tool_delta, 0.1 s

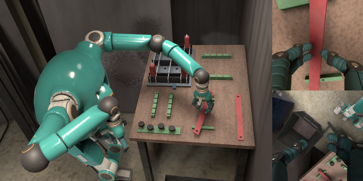R -209 1008 731, 0 100 0, -53 0 85, 39, tips 0 -29 146, 12 27 147, -12 27 147. L 178 1229 1069, 3 100 -2, -92 4 40, 15, tips 0 14 142, 12 -18 147, -12 -18 146. Base. Camera 1267, -10 69 71, 99 14 0

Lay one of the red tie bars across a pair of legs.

R500500500500500500501t500500500i500500500m500500500 L500499484500500500485t500475487i500528487m500525488 B500500500
